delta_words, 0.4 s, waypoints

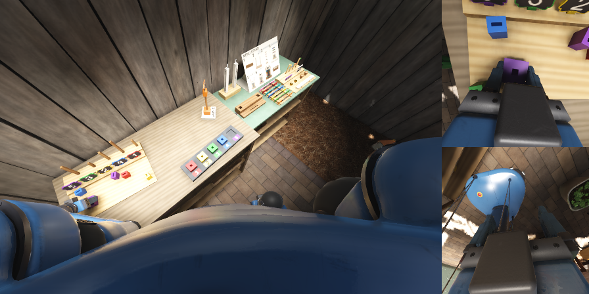R 186 793 82, 0 100 1, 99 0 14, 94. L -687 809 115, -21 88 42, 90 0 44, 49. Base. Camera 1648, 0 88 48, 100 0 0

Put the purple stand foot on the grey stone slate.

R right 0 L right 38 up 27 away 27 tipnear 1 cw 4 tipright 1 close 10 B500500500
